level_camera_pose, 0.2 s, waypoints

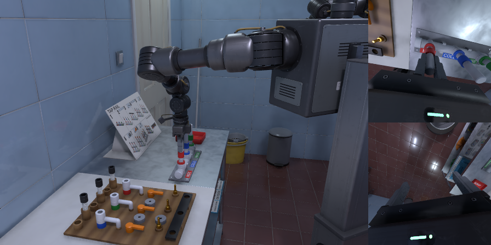R 593 231 1409, 0 100 0, -93 0 -37, 110. L -18 541 1206, 0 100 0, 23 0 97, 19. Camera 682, 0 33 94, 100 1 0
R648558602500600500407500463110 L495635552500600500523500597019

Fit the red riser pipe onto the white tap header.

R648558602500600500407500464110 L495635552500600500523500597052
